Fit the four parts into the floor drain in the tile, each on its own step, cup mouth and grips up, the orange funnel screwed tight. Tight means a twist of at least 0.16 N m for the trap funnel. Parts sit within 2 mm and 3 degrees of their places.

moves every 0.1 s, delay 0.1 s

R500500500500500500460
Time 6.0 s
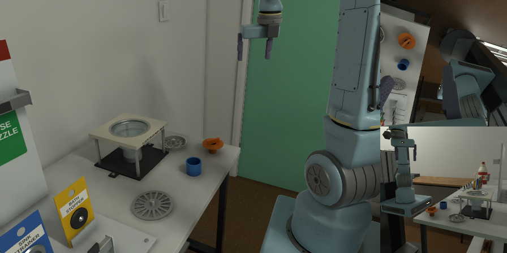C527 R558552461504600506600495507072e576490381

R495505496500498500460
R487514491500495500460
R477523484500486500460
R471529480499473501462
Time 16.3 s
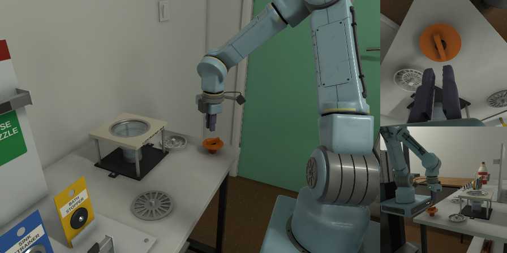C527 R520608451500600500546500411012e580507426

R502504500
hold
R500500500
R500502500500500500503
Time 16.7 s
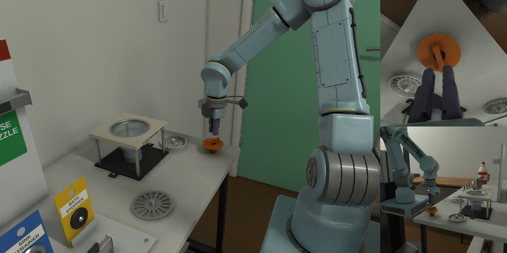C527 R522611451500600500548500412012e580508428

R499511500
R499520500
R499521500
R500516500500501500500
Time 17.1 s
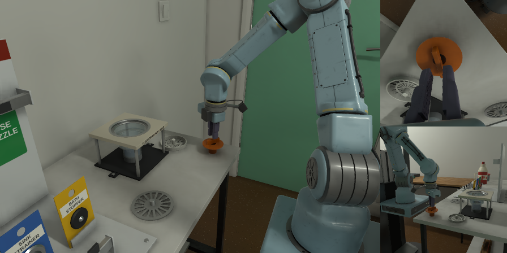C527 R521615451500600500548500412015e578510430

R500509500
hold
R500500500
hold
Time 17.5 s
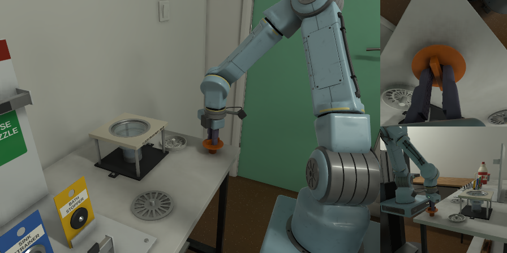C527 R521620451500600500548500412015e577512433

R500500500500500500485
R500500501
R499500503
hold
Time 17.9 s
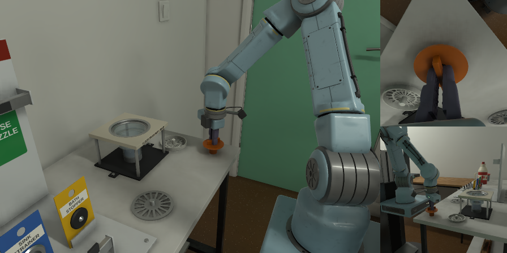C527 R521620451500600500548500412007e577512433

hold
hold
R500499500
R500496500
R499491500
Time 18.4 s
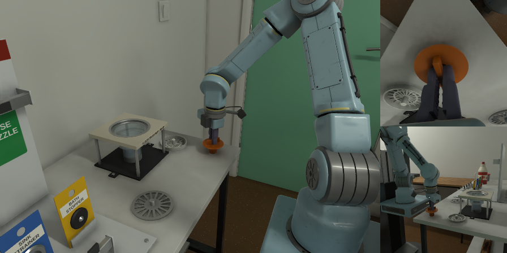C527 R521620452500600500548500412006e577513433

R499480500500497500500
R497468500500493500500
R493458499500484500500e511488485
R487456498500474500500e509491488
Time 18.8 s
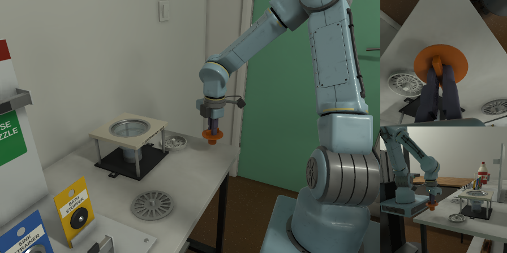C527 R520609451500600500554500416007e579509428

R478457497500468500500e502495493
R469461495500465500500
R462469494499465500500
R456475493499464500500
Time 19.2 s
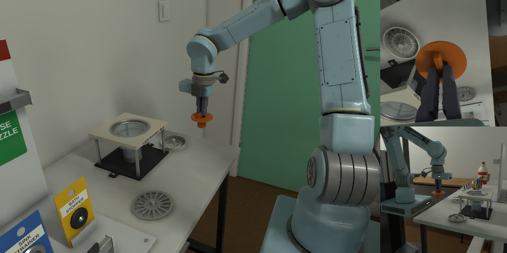C527 R509591450500600500587500451006e580506425

R454484492500465500500
R452490492500465501500
R451494492500465501500
R450496492500464500500
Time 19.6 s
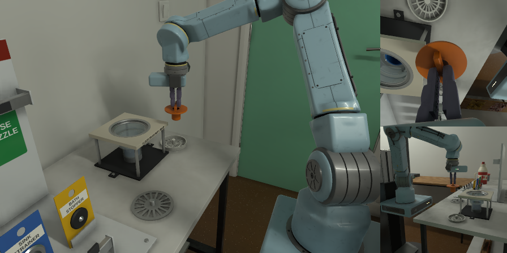C527 R489584447500600500600500502006e568511431

R450497492500464500500e458522511
R451498493500466501500e458523508
R456501493500473501500e461520503
R461504493500479501500e464518500
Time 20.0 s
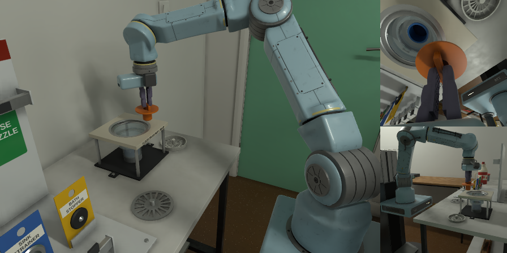C527 R468583443500600500586500551006e550520435

R472508496501488500500e474514500
R483511498501495500500e483511501
R492508498500498500500
hold
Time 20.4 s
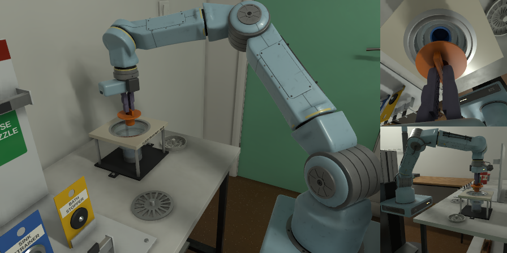C527 R457587442500600500577499564006e538527436

hold
hold
R500509501
R500518501
R500527501
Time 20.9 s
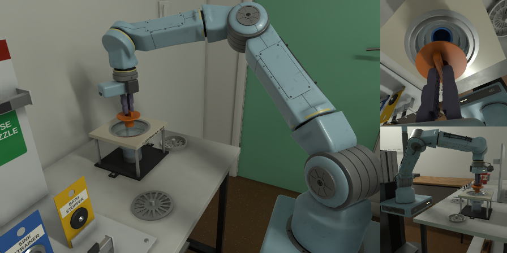C527 R457588442500600500577500564006e537528436

R500530500500500501500
R500528500
R500522500
R500517499
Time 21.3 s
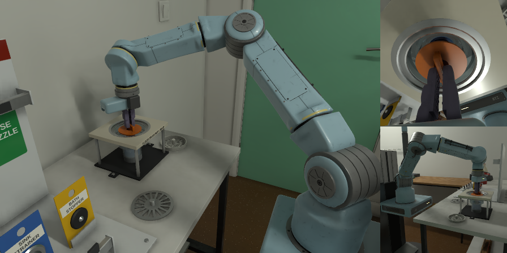C527 R456600442500600500577500564006e536533439

R500515500
R500511500
R501508500500502500500e499506504
R500504500500512500500e500503502
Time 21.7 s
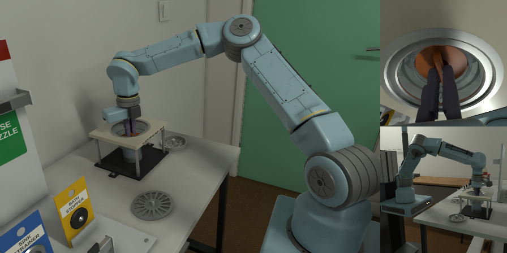C527 R456607442500600500577500564006e535535441

R500502500500524500500e499497497
R500501499500539499500e494484484
R500502499500550499500e489473470
R500502499500555499500e485470462
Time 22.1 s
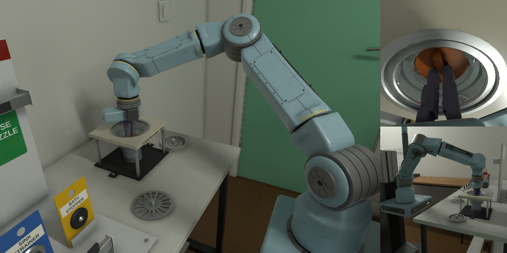C527 R457608441499600500594501535006e534533439

R500501499500555499500e486478466
R499501499501554499500
R499501500501554499500
R499501500500552499500
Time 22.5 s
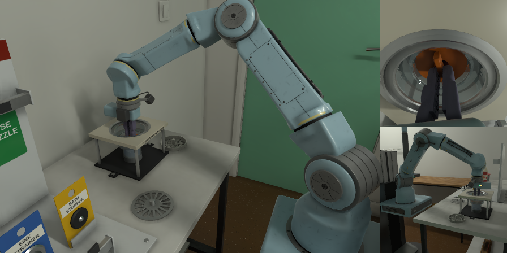C527 R456608441499600500589501455006e529524426

R499501500500553499500
R499501500500555498500
R498502500500554498500
R498502501500556498500
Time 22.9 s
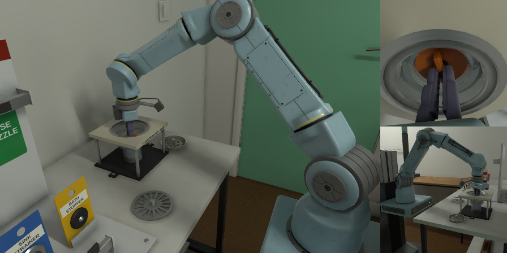C527 R456608440499600499531500405006e526521420

R498502501501556499500e491498489
R498502502501556499500
R499502502500555499500
R499502502500555499500
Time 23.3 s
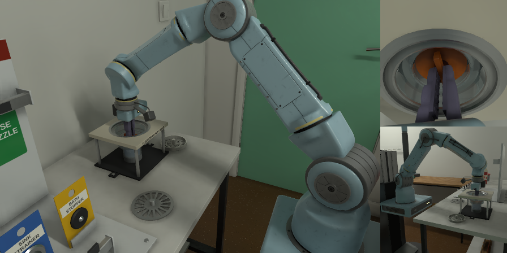C527 R455608441499600500450500414006e523520414

R499502502499557499500
R499502502499555499500
R499502503500556499500
R500502503500556499500
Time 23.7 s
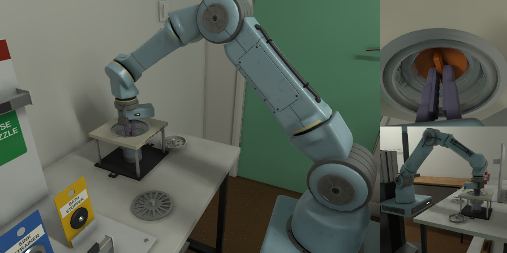C527 R455608441499600500402499479006e519519408

R500502503500556499500
R500502503500556500500e492501489
R501502502500556500500
R501502502500556500500
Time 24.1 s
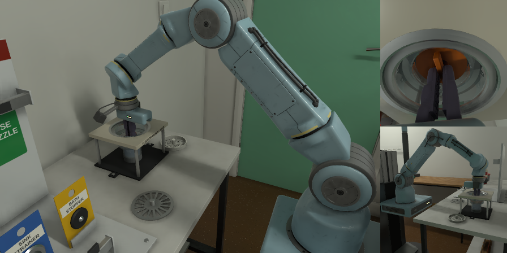C527 R455608442500600500419500559006e515519402

R501502502500555499500
R501502502501556499500
R501501502501555499500
R501501501501555500500e491504486
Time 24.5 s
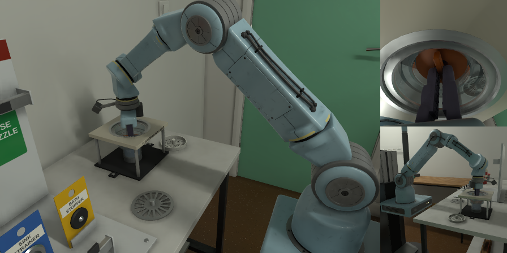C527 R456608442500600500490500599006e511520395

R501501501501556500500
R501501501501547500500
R501501501501537500500
R500501501500521500500
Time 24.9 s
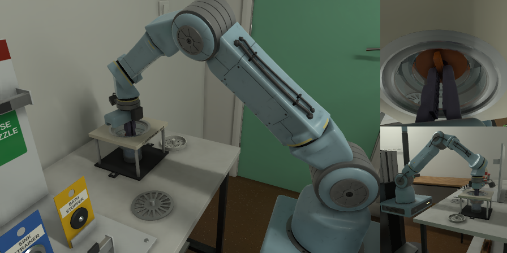C527 R456608441500600500563500577006e507522389

R500501502500508500500
hold
hold
R501501503501499499511
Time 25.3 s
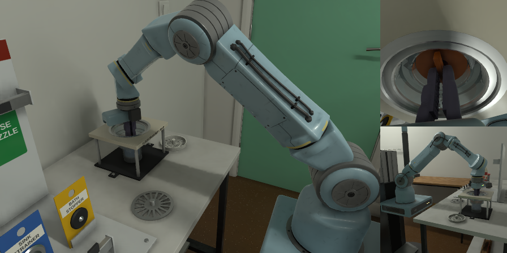C527 R457608441499600500577501563006e506523387

R502501504
R502499503
R502496501499498500500
R500493501499488500500
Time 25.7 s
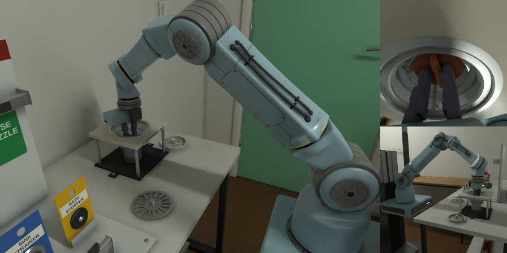C527 R457608443500600500577499564017e506523387

R499493502500476500500
R498495501500462501500
R497498501500450501500
R496500502500445500500
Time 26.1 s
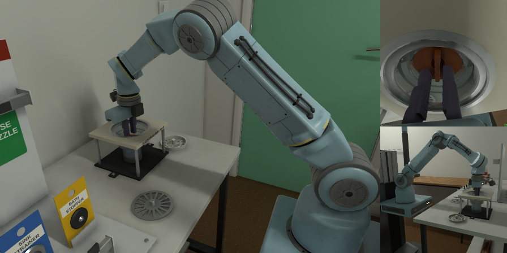C527 R457605443500600500551500586017e509521390

R495501500500444500500
R496500499500445500500
R496500498500444500500
R496500498499444500500
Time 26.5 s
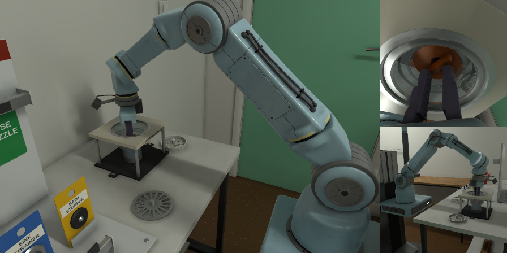C527 R455605443500600500471500596017e512520397

R497500498499445500500
R498500497500444500500
R499500496500445500500
R500500495500444500500
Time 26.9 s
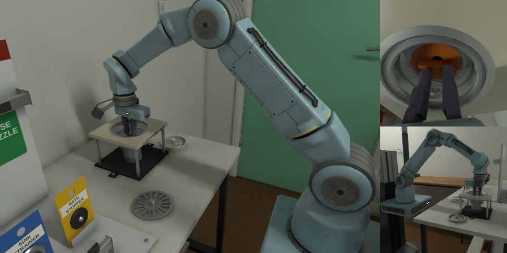C527 R454605442500600500409500542017e515519403

R500500496500445500500
R501500496500445501500
R502501496499443501500
R503500497500445500500
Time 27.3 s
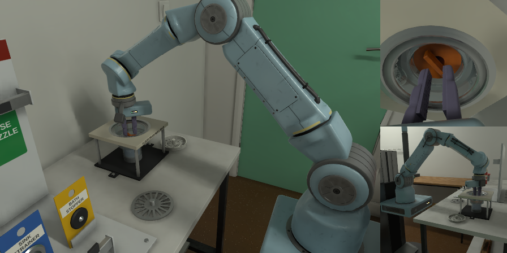C527 R454605440500600500408500461017e519519408

R503500497500445500500
R503500498500444500500e511501516
R504500499500444501500
R504500500500444501500
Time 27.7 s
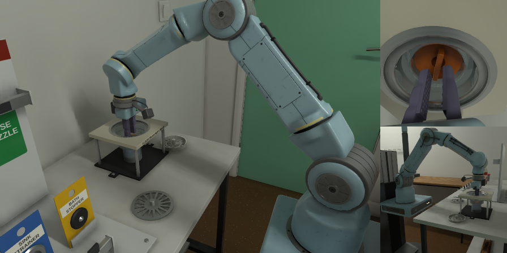C527 R455605439500600500467500405017e523519414

R504500500500445500500
R504500501500445500500
R504500502499447501500
R503500503499448501500
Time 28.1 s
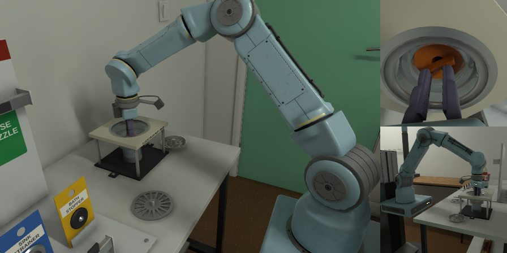C527 R457606439500600500549500413017e527520419

R502500503500447500500
R501500503500447500500
R501500504500447501500e508509517
R500501504500446501500e512517528
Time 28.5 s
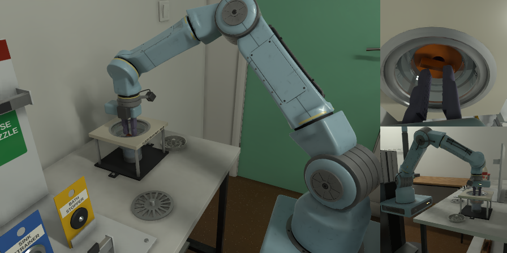C527 R458605441500600500596500473017e530522425

R500501504499445500500e513527536
R499502504499454500500e510525530
R499504503500465501500e505518519
R499508501500479501500e501512511
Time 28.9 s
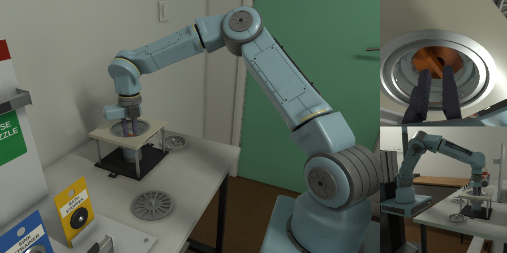C527 R458606442500600500588500548017e535531438

R499513500500492500500
R499511499
R500505499500500500500
hold
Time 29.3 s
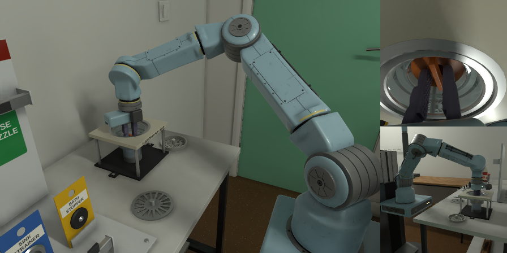C527 R457610443500600500577500564017e535535441

hold
R498499498500500500483
R497499497
R497499497
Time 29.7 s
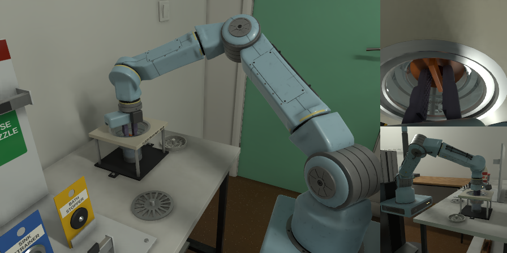C527 R457610442500600500577500564017e535535441

R499500499500502500500
R500500500500512500500
R500500500500524500500
R501500499500537499500e494486484
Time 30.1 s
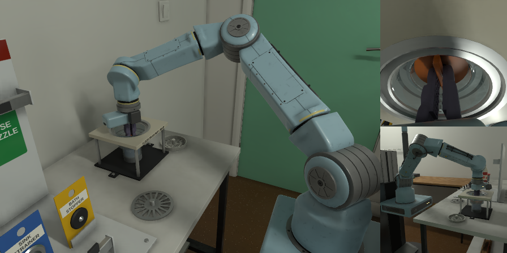C527 R456610442500600500581500558006e534535440

R501500499500547499500e492481478
R500500499500551499500
R500500499500551499500
R500500499500552499500
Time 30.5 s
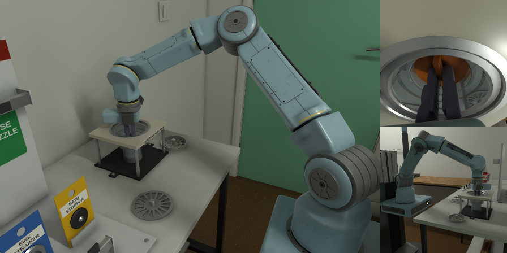C527 R457610441500600500600500498006e531529433

R500500499500551499500
R499500499500553499500
R499500499500553499500e494495490
R499500499500554499500
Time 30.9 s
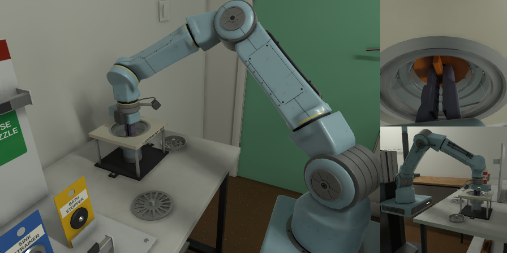C527 R456610441499600500569500428006e529526428

R499501499500554498500
R499501499500555498500
R498501500500554498500
R498501500500554498500e492498489
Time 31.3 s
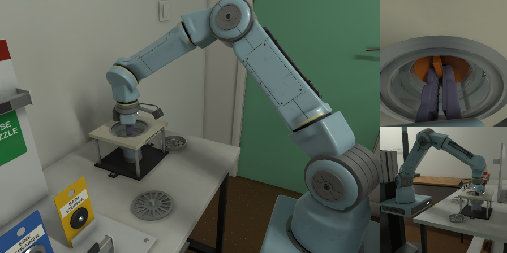C527 R456610440499600500495500400006e526523423

R498501500500554499500
R499501501500554499500
R499501501499554499500
R499501501499554499500
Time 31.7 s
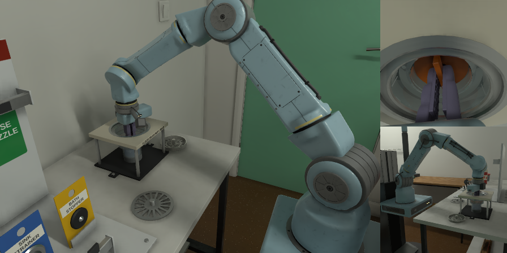C527 R455610441500600501424500434006e523522417

R499501501500554499500
R499501501500554499500e493500490
R499501502500554500500
R500501502500554500500
